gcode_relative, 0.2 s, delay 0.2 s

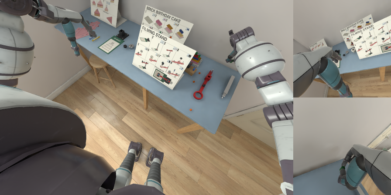R 891 -426 107, 8 -4 -100, 32 -95 6, 2, tips 24 42 133, 27 72 135, 9 56 79. L 493 449 346, 0 0 -100, -100 0 0, 119, tips 21 14 152, 30 -130 154, 6 -130 154. Base. Camera 162 19 679, 39 13 -91, 31 -95 0

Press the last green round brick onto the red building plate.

T1 G91 G1 X5.1 Y32.4 Z1.1 A0.6 B0.2 C7.9 S0.0
